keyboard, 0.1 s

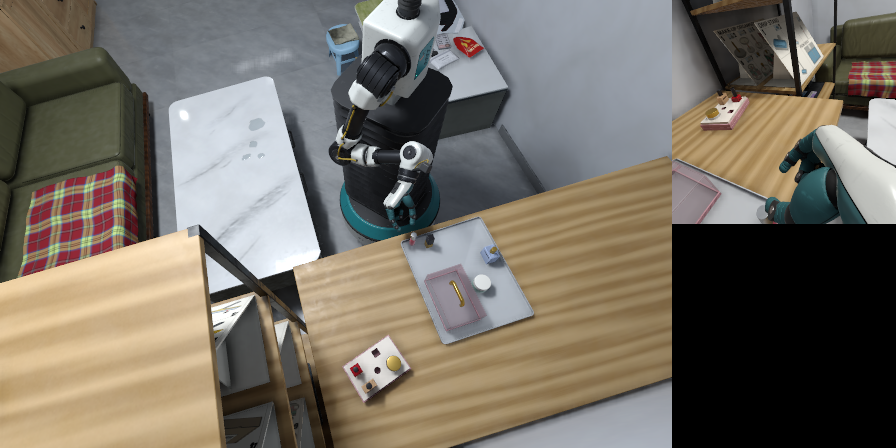R 120 1014 473, 29 69 -66, -91 0 -41, 18, tips 15 23 124, 15 70 126, 6 43 75, -10 40 66, -22 39 60. Base. Camera 1141, -9 90 43, 99 10 0

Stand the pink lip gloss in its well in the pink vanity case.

> d7 f9 s2 x1
